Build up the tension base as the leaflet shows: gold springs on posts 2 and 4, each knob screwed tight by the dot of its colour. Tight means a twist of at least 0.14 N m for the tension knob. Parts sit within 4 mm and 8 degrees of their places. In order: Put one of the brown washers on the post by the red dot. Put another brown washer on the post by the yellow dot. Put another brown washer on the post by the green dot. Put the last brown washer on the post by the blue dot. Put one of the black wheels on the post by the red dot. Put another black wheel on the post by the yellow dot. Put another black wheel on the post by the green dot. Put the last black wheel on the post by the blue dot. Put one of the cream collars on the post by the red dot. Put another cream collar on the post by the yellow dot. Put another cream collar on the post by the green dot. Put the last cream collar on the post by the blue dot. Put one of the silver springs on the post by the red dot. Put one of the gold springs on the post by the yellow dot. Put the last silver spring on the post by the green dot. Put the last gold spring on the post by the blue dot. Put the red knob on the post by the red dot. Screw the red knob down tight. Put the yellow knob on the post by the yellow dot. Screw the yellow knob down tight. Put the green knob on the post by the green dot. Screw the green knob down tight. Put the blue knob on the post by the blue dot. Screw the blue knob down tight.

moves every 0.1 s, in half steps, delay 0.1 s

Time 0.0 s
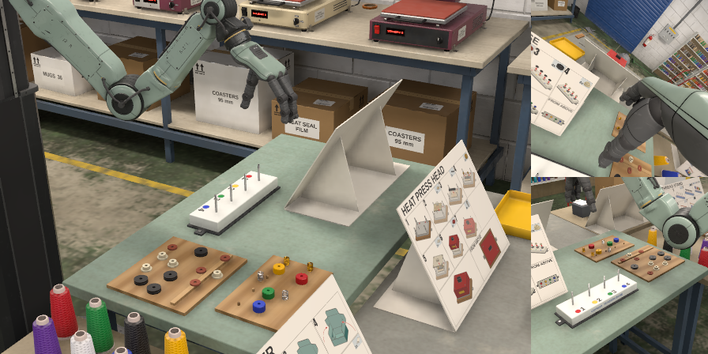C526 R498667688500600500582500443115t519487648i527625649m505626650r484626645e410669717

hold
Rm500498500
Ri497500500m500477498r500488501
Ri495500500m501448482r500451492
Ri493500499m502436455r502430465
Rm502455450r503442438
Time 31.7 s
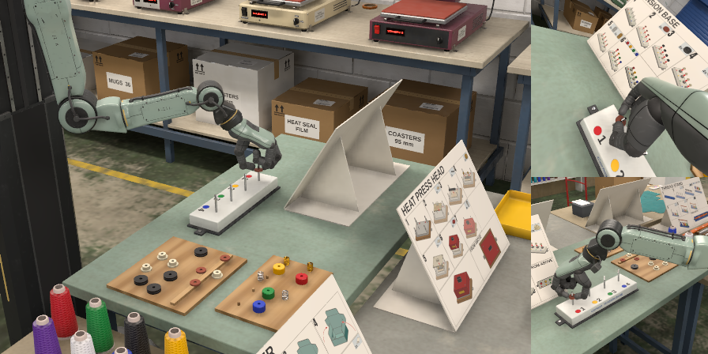C526 R491733736500600500600500500007t522537629i524573631m508553581r486550572e376679721

R500534500m500500503r500499502
R496528503i500499500r500499502
hold
R499504502m500500502r500500501
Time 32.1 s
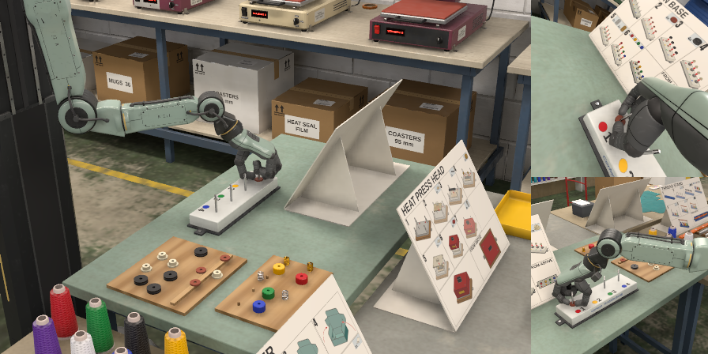C526 R491739736500600500600500500007t522537628i524573631m508553583r486549574e376679721

Rt500501500r500500501
hold
hold
Rt500500499i500499500
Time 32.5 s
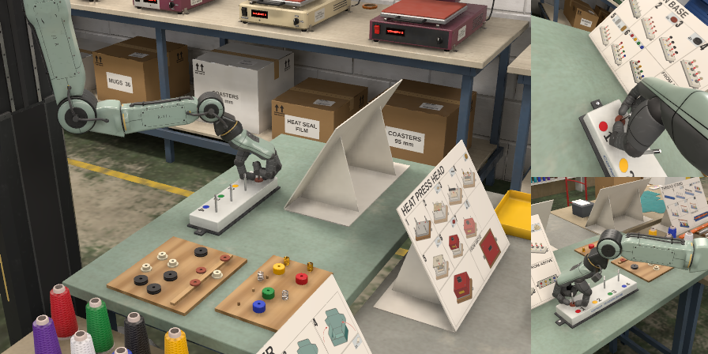C526 R491739736500600500600500500007t522537629i524573631m508553584r486549575e375679721

Rt500500499i500501500m500500499r500500499
Rt500499500
R501500503i500502500
Rt500498500
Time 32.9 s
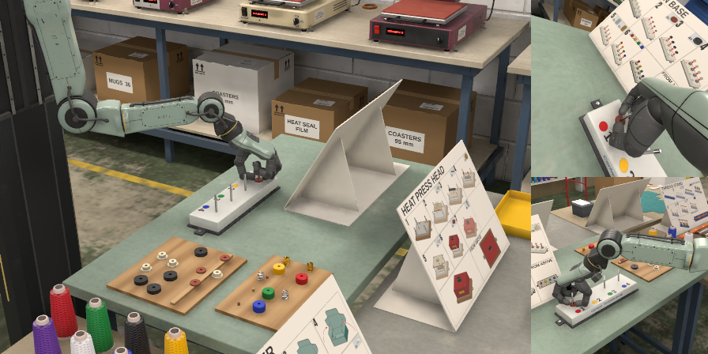C526 R491739736500600500600500500008t522536628i524573630m508553584r486549575e375679721

Rt500496500i499504500
Rt500494501i499509500m500500502r500500502
Rt500496501i499510500m500500503r500500503
Rt500499500i499508500m500500504r500500504
R499500502i500502500m500500505
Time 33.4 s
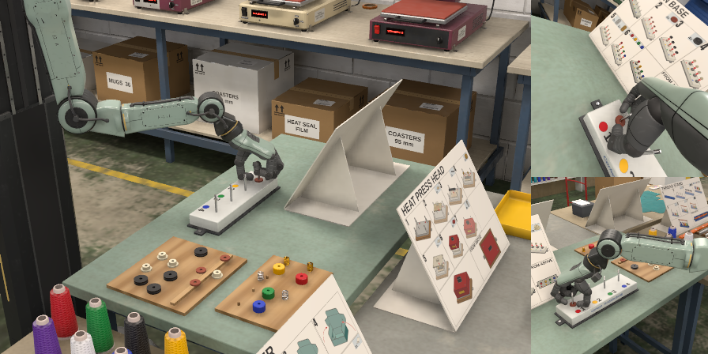C526 R491739736500600500600500500018t522530629i523582630m508553585r486549576e375679721

Ri500498500m500501506r500500502
R499498502i500497500m500500505
R499490502m500500504
R500480500i500499500m500500502
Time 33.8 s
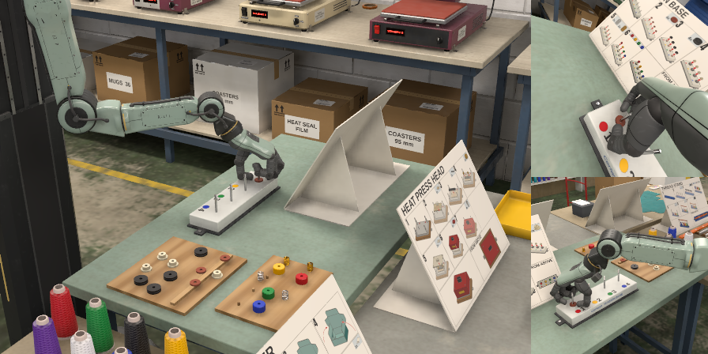C526 R491739736500600500600500500018t522531628i523583630m508553591r486549579e375679721

R502462501
R499448497
R494442481m500499499
R488444458m500499498
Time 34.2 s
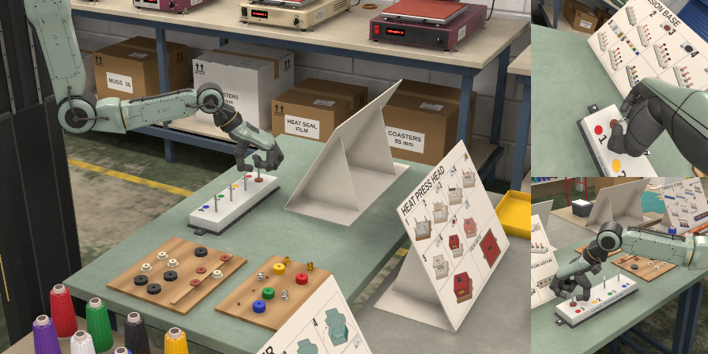C526 R491731736500600500600500500017t522531628i523582630m508553593r486549580e375679721

R481462432500498500500m500500497
R474480410
R470492401499498502500
R470498401499498502500
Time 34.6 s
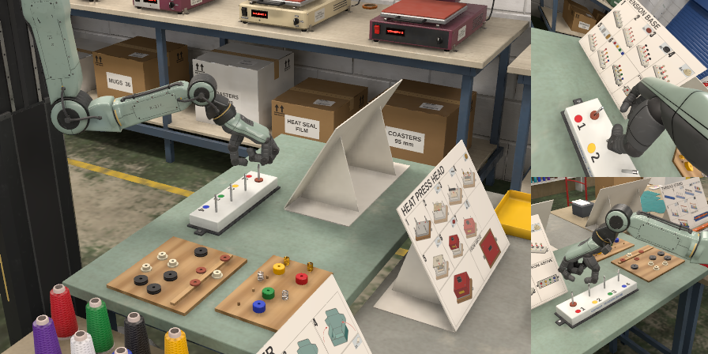C526 R487723722501600500600499501017t522531628i523582630m508552590r486549580e371679720

R472500402499498502500
R471500399499498502500
R471502399
R470504401
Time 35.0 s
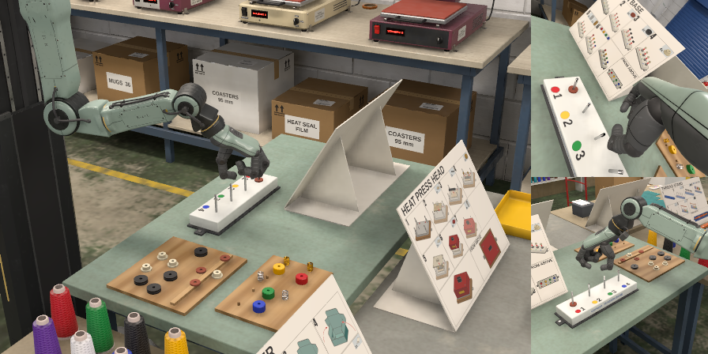C526 R480722700500600501600500503017t522531628i523582630m508553590r486549580e369679719

R470504401497498501500
R472506402
R472506402499498502500
R472508402499498502500
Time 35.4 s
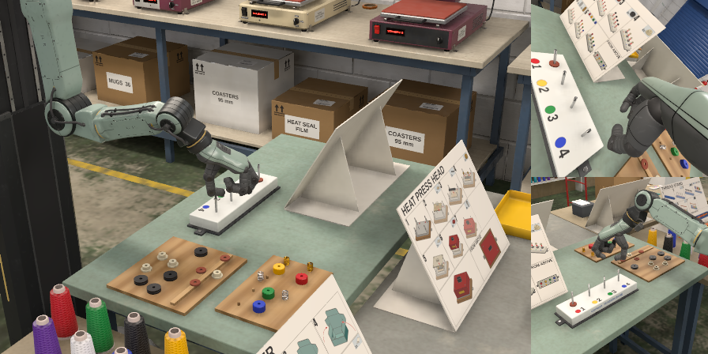C526 R473723678500600500600500504017t522531628i523582630m508553590r486549580e371679717

R473510400
R470512401499498502500
R470512401
R472514402497498501500
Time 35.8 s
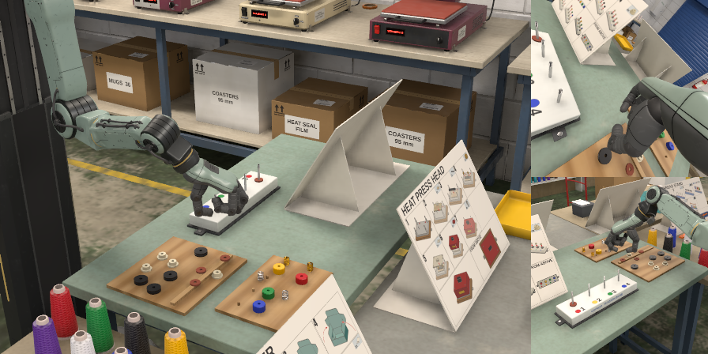C526 R467725656500600501600500506017t522531628i523582630m508553590r486549580e377678709

R472516402
R471518404
R473522409499498502500
R475526417
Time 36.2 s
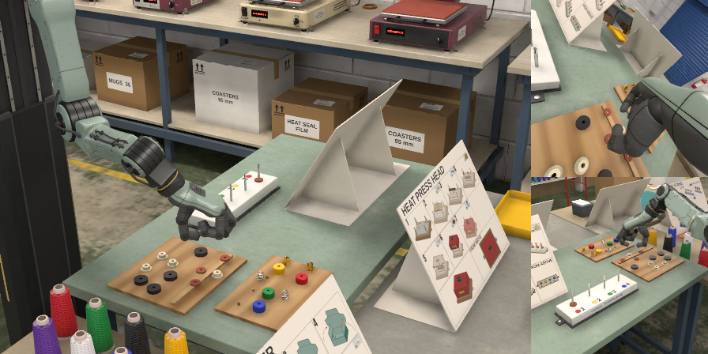C526 R460729634500600500600500507017t522531628i523582630m508553590r486549580e381676697

R479528431
R485530447
R491528466498500499500
R495524484
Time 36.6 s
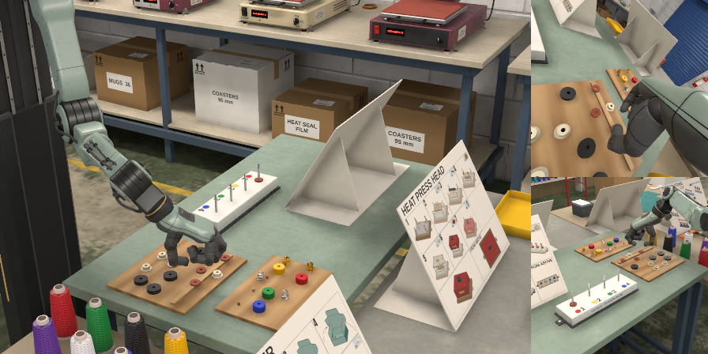C526 R456735619500600501600500508017t522531628i523582630m508553590r486549580e385672686

R498516495
R498508499
R500502500
hold
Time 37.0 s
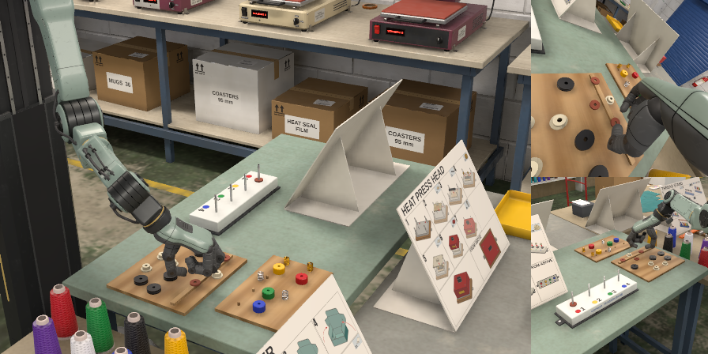C526 R455739616500600500600500508017t522531628i523582630m508553590r486549580e385671684

hold
R499510502
R501518503
R501518503
R500516500
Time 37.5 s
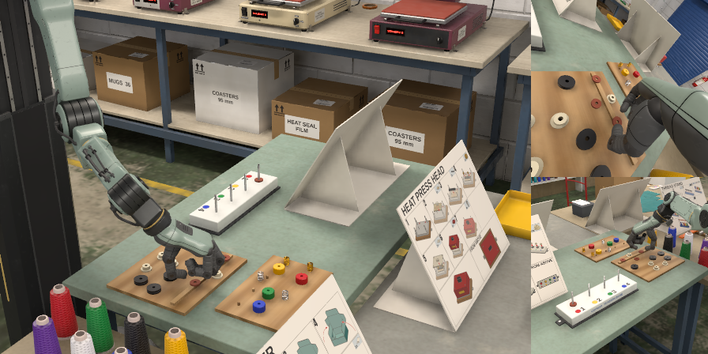C526 R455741617500600500600500508017t522531628i523582630m508553590r486549580e385671684

R500512500
R500506500
hold
R500500500
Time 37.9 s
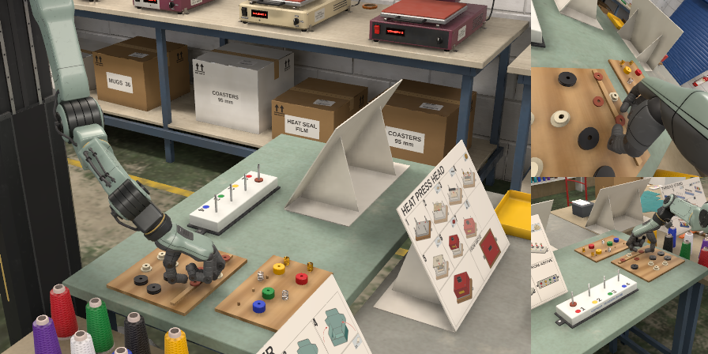C526 R455744617500600500600500508017t522531628i523582630m508553590r486549580e385671683

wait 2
Rt500503500i500497500
Rt500505500i501495500
hold
Ri501495500
Ri500495500
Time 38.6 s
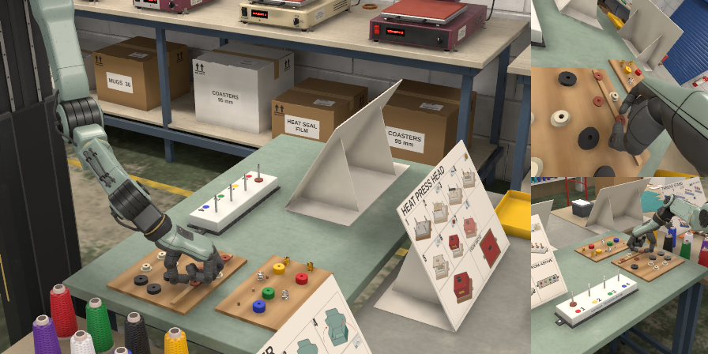C526 R455744617500600500600500508010t522535628i524577630m508552590r486549580e385671683

Rt500501500i500495500
Rt500502500i500495500
Rt500503500i501495500
Rt500501499i500499499m500500499
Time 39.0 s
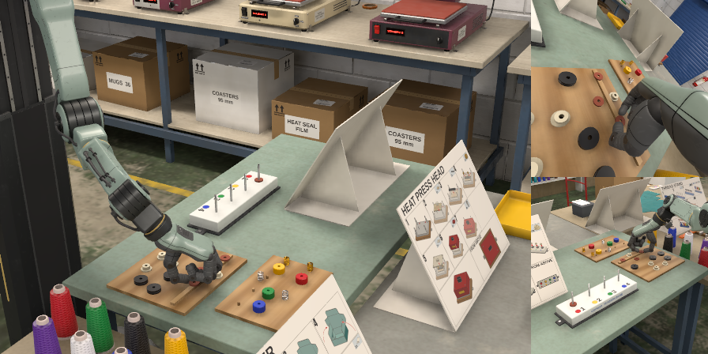C526 R455744617500600500600500508007t522536629i524572631m508552590r486549580e385671683

Rt500502498i500498498m500500496r500500496
hold
R500498500t501504499i501496499m500500496
R500492500m500500496r500500497
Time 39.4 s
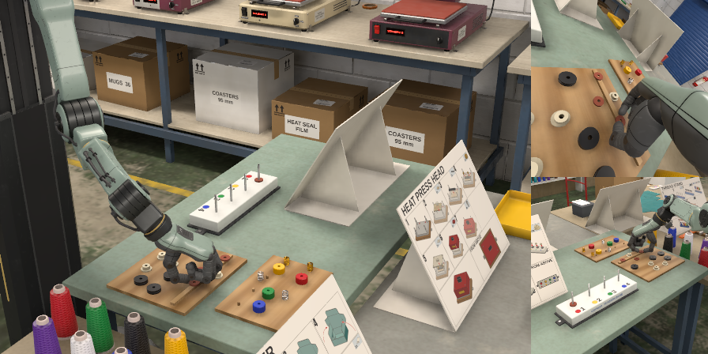C526 R455744617500600500600500508007t522537628i524573631m508553586r486549576e385671683

R500484500t500503499m500500496r500500497
R503474508m500500496r500501497
R505462521
R510456541
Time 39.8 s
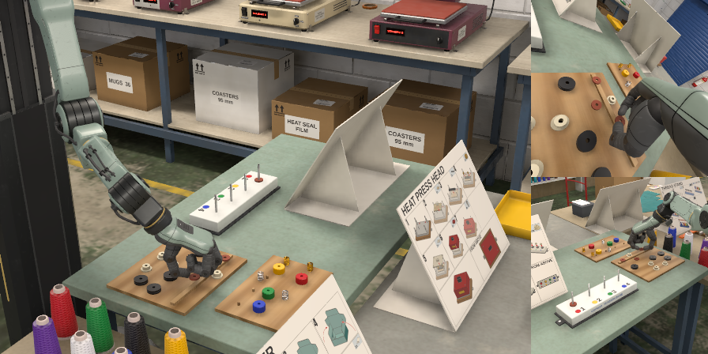C526 R455739618500600500600500508007t522536629i524572631m508553581r486549573e385671684

R517458567
R522464588
R525470601
R527476604
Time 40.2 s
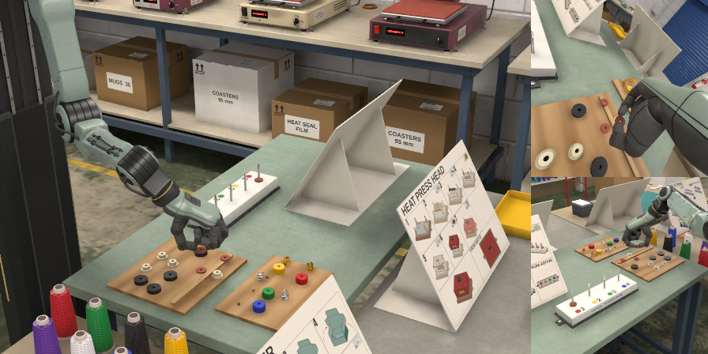C526 R459730633500600499600500508007t522536629i524572631m508553580r486550572e382675695

R527482604
R526484606
R526486606
R528488607
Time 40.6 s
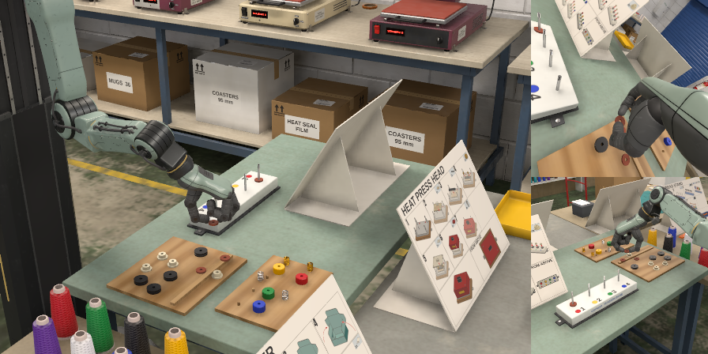C526 R465726657500600499600500508007t522536629i524572631m508553580r486550572e376678709

R528490607
R526490606
R526492606
R527494604
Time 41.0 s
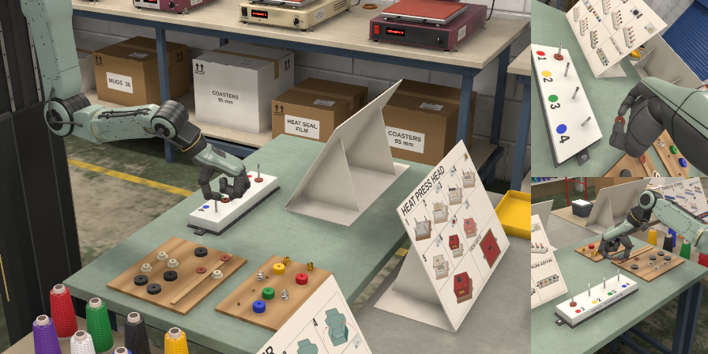C526 R471724681499600499600501508007t522536629i524572631m508553580r486550572e370679717

R526496606
R527498604
R525500599
R522502588
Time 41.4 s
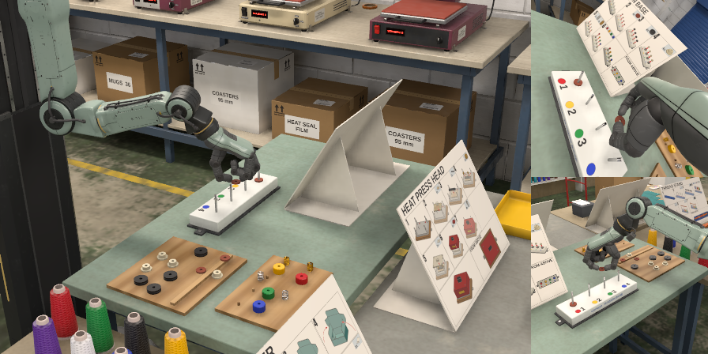C526 R477723704500600499600501508007t522536629i524572631m508553580r486550572e366679720

R518504574
R515506557
R511510540
R506510523
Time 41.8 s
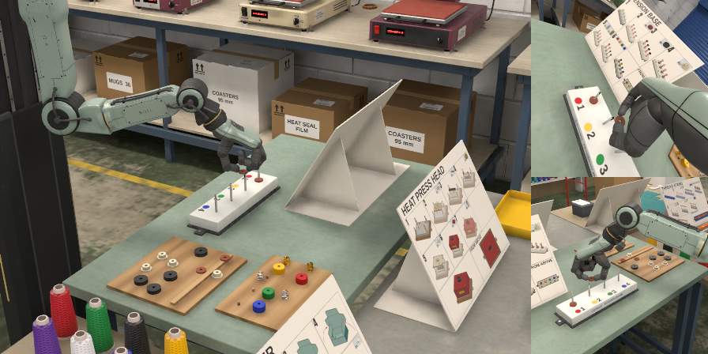C526 R481724719500600499600500508007t522536629i524572631m508553580r486550572e367679720

R502506510
hold
hold
R501502498
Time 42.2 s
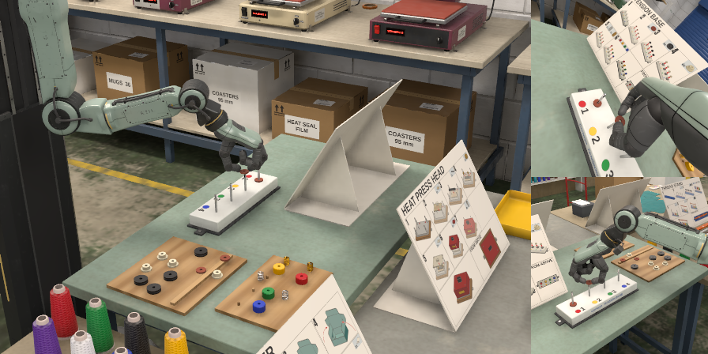C526 R482725721500600500600500508007t522536629i524572631m508553580r486550572e367679720

hold
hold
Rt501504499i500496498r500501499
hold
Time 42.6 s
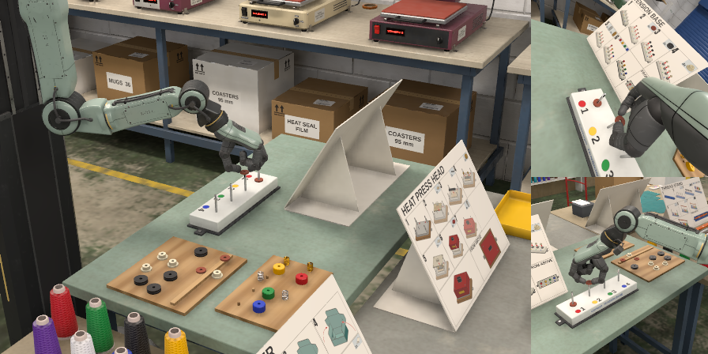C526 R482726721500600500600500508007t522536629i524572631m508553580r486550572e367679720

hold
R500502500
R502504501
R502510501
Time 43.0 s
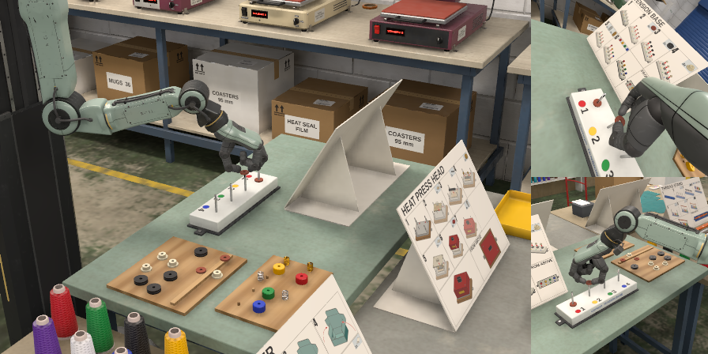C526 R482726721500600500600500508007t523536629i524572631m508553580r486551571e367679720

R502514501
R500510500
hold
hold
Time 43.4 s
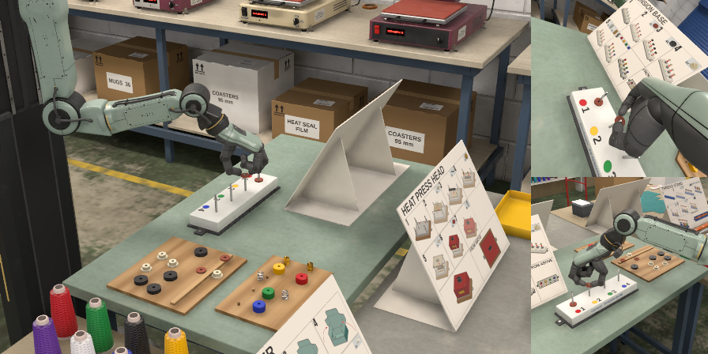C526 R482728721500600500600500508007t523536629i524572631m508553580r486551571e367679720

hold
R500514500t501503498i501497498r500499500
R500530500m500500501r500499501
R500540500i500498499m500500502
R500544500t500502499r500500502
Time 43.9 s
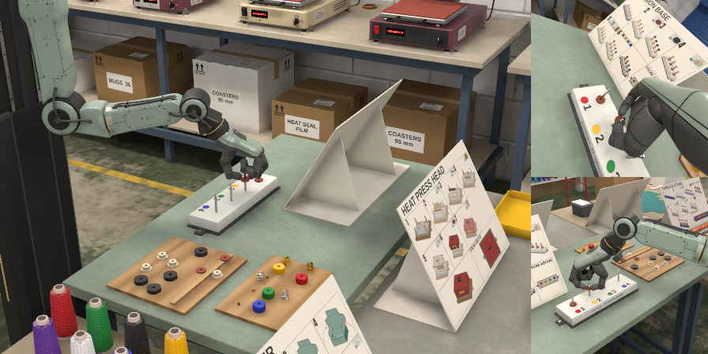C526 R482732721500600500600500508007t523536629i524572631m508553581r486550572e367679720

R500536500m500500502
R499522502m500500502r500499502
R499508502m500500502r500499502
Rm500500502
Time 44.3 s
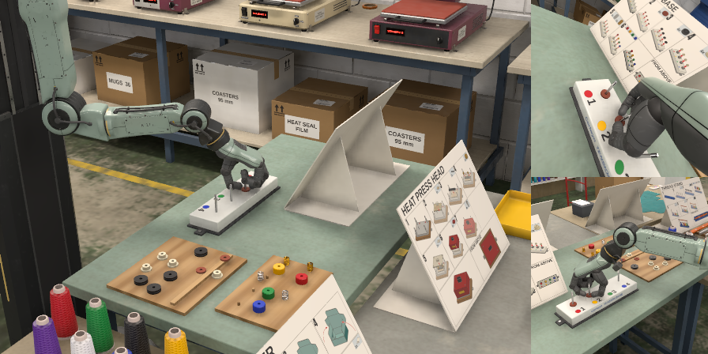C526 R482739721500600500600500508007t523536629i524572631m508552583r486549574e367679720

Rm500500502r500500501
Rr500500501
Ri500499499
Rt500501500i500499500m500501500
Rt500499500i500501500m500500499r500500499
hold
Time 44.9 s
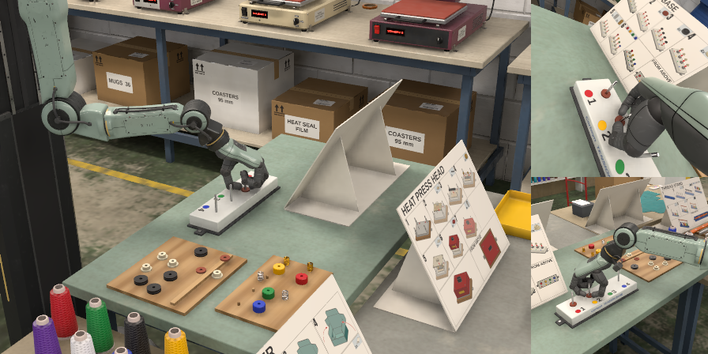C526 R482739721500600500600500508007t523536629i524572631m508553584r486549576e367679720

Rt500498500i500501500
Rt500498500i500502500
Rt500496500i499504500
Rt500494500i499508500m500500502r500500502
Rt499496500m500500503r500500503
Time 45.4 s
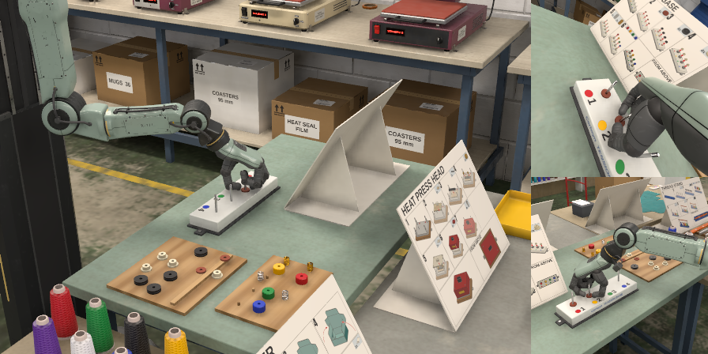C526 R482739721500600500600500508011t523534629i524575631m508553583r486549575e367679720

Rt499499500m500499506r500500504
Rt499501500m500500506
R500500500m500501505
R500498500m500501504
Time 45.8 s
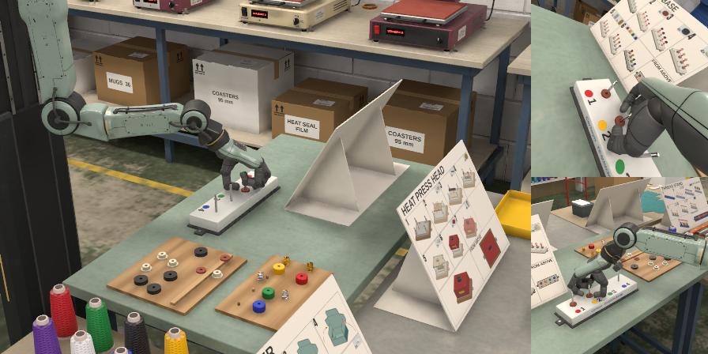C526 R482739721500600500600500508017t522530629i523581631m508552589r486549579e367679720

R500490500
R500480500m500500501
R500462500
R499448497m500500499
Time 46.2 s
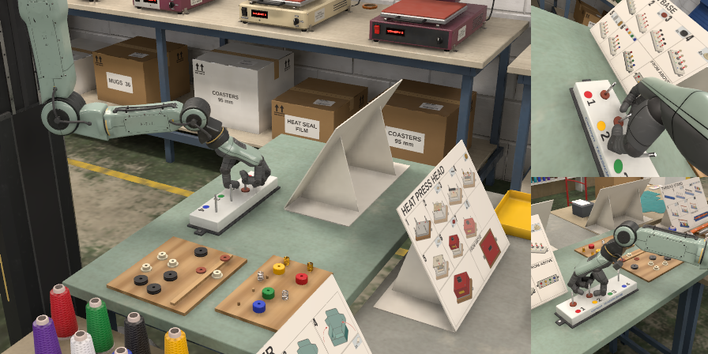C526 R482737721500600500600500508017t522531629i523582631m508553593r486549579e366679720

R498442478m500500498
R496444455m500500498
R492464428m500500498
R488486406r500500501
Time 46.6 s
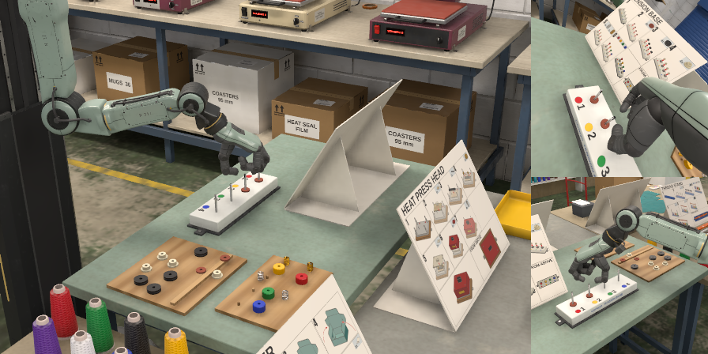C526 R481725716500600500600500508017t522531629i523582631m508553591r486549579e367679720

R486498396
R486504396
R485508398
R485512398
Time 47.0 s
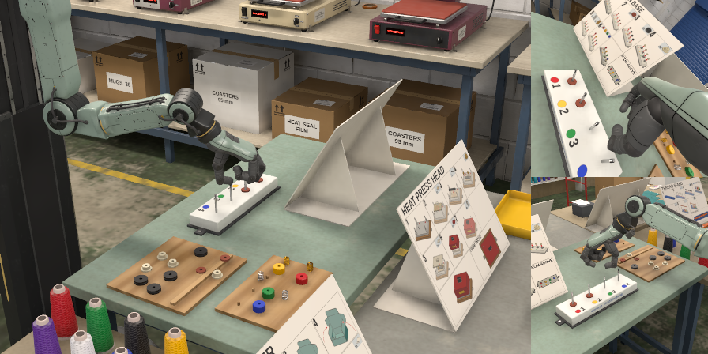C526 R478723695500600501600500509017t522531629i523582631m508553590r486549580e370679718

R486514396
R485516398
R487518399
R486522401
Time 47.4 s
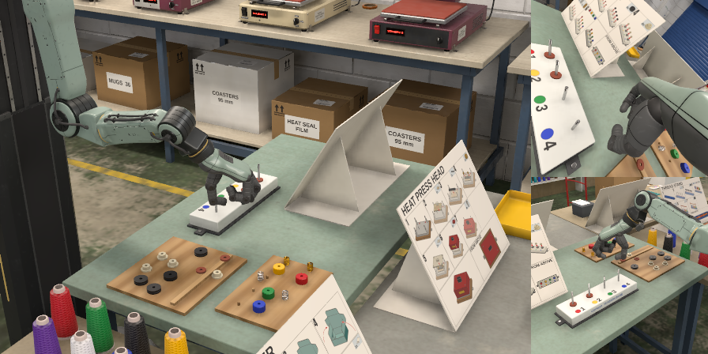C526 R475726672500600501600500509017t522531629i523582631m508553590r486549580e375679713

R486526405
R486528414
R489530429
R493530444
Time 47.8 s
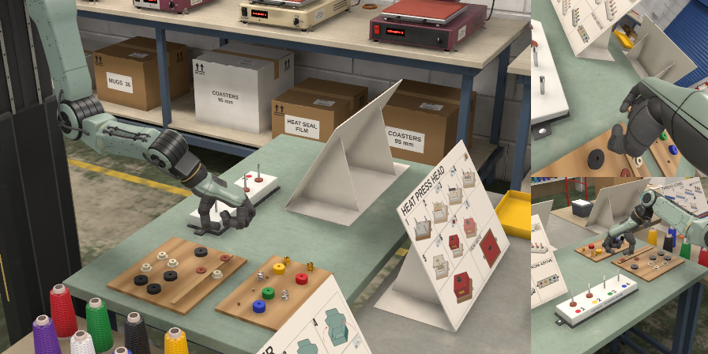C526 R472732651500600501600500509017t522531629i523582631m508553590r486549580e382677704

R494528463
R498526481
R499516493
R498506499
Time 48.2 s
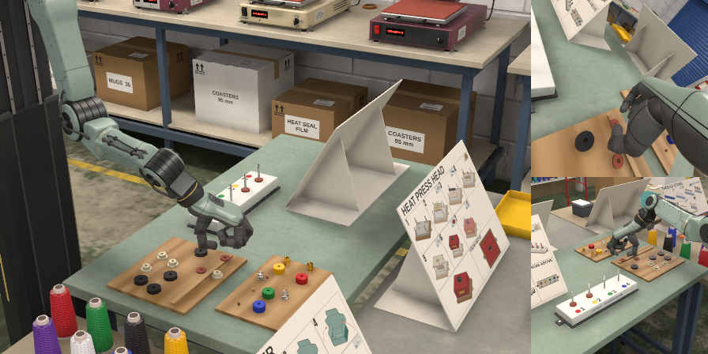C526 R471738642500600501600500509017t522531629i523582631m508553590r486549580e385675699

R499502502
hold
hold
hold
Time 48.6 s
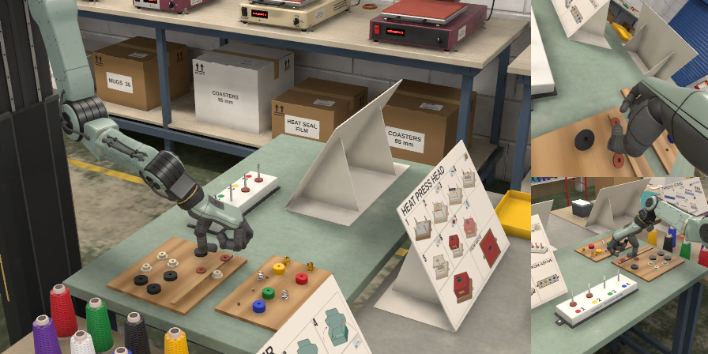C526 R471739642500600500600500508017t522531629i523582631m508553590r486549580e384675699

R501508503
R501518503
R499520502
R500516500
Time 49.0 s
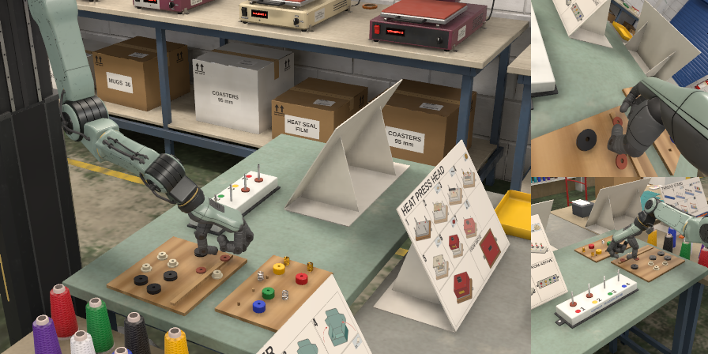C526 R471742642500600500600500508017t522531629i523582631m508553590r486549580e384675699

R500512500
R500508500
hold
hold
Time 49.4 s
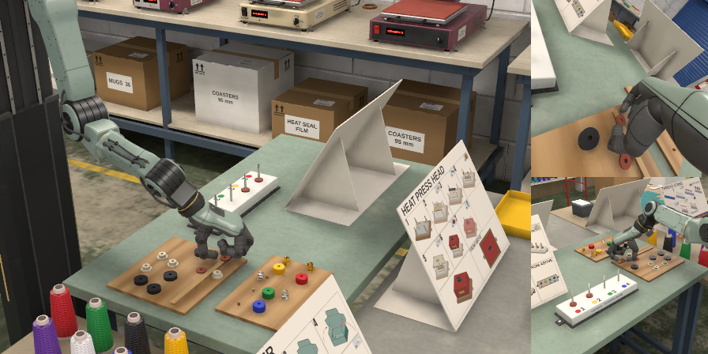C526 R471744642500600500600500508017t522531629i523582631m508553590r486549580e385675698

hold
Rt500504500i500496500
Rt500505500i501494500
hold
Ri501494500
Rt500502500i500499500
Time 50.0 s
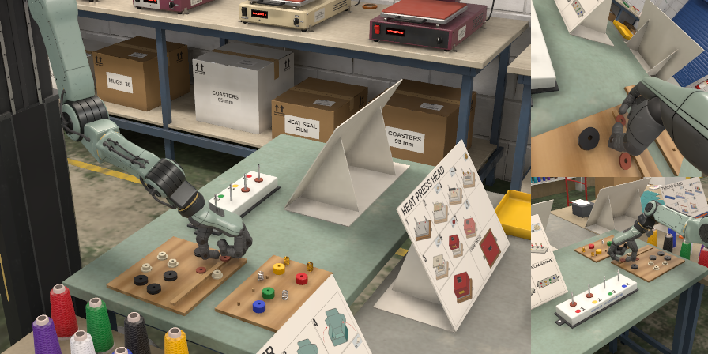C526 R471744642500600500600500508011t522535629i524577631m508553590r486549580e385675699

Ri500499499
Rt500503500i500500499
Rt500503500
Rt500503500
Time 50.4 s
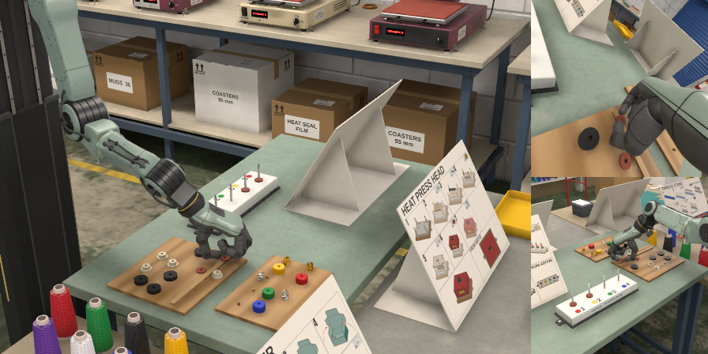C526 R471744642500600500600500508007t522538629i524576631m508553590r486549580e385675699

hold
Rt500502499
Rt500503499
Rt500499499i500498499
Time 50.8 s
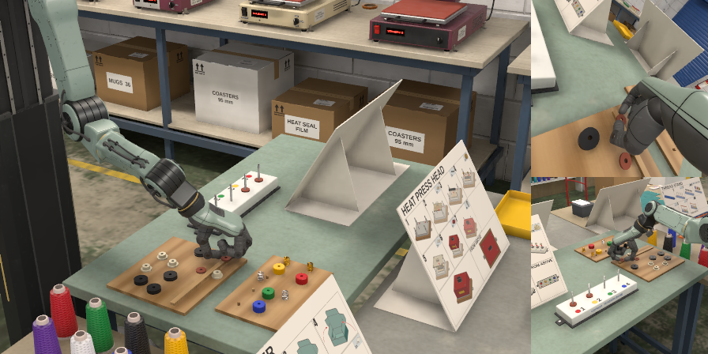C526 R471744642500600500600500508005t522540629i524577631m508553590r486549580e385675699

Rt500500499i500496498m500500497r500500497
R500498500m500499496r500500496
Rm500500496
R500492500i500498499m500500496r500500497
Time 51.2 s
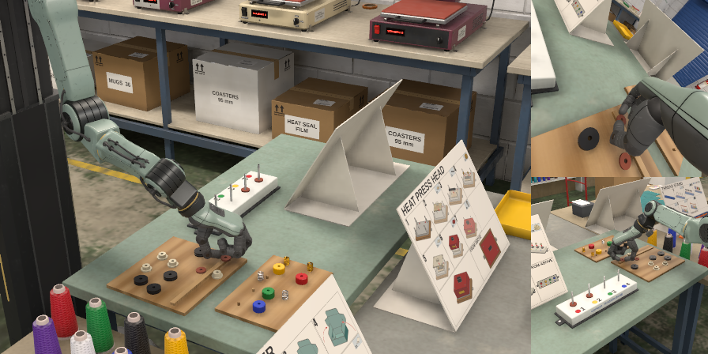C526 R471744642500600500600500508006t522539628i524575630m508552586r486549577e385675699

R500486500r500501497
R499476506m500500498
R501462516
R501456537
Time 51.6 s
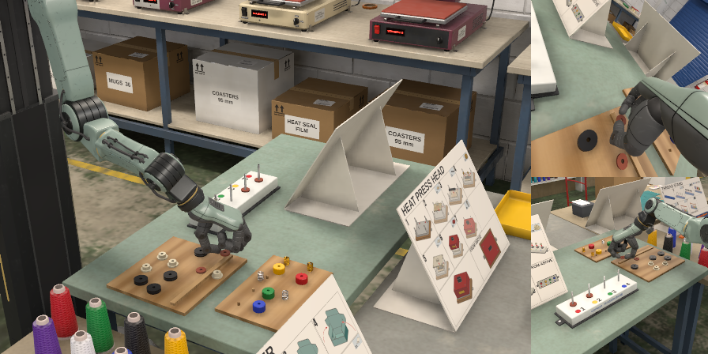C526 R470740643500600500600500508006t522539628i524575630m508553583r486550574e384676699

R503456560
R503462581
R504466592
R502472596m500500499r500500499
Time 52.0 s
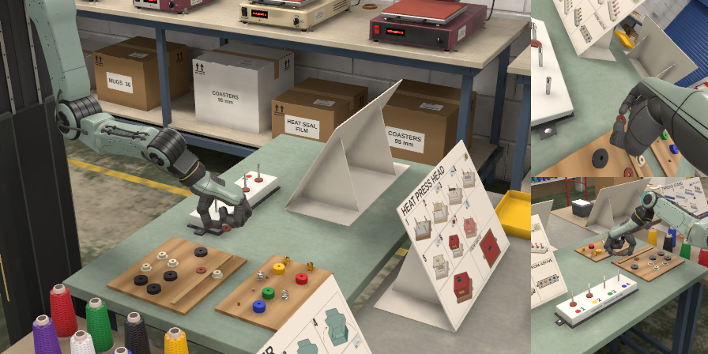C526 R471730658500600500600500508006t522539628i524575630m508553583r486550573e379678707

R501476598t501503499
R503480598m500500498r500500498
R503484598
R502486596
